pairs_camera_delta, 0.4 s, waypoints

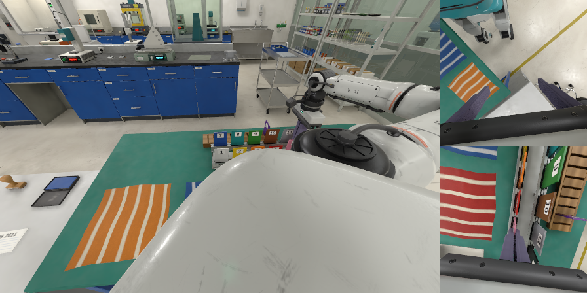R 318 -15 659, 0 74 67, -7 -67 74, 3. L -377 211 83, 0 74 67, -47 59 -66, 128. Base. Head -62 42. Camera 550, 0 -74 -67

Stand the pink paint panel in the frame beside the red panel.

R: position x=+0 y=+7 z=+7 rotation rx=+0.1 ry=-0.4 rz=-0.3 grip=-3 | L: position x=+0 y=+0 z=+1 | base forward=+0 left=+0 turn_left=+0.0 | head pan=+0.1 tilt=+0.0
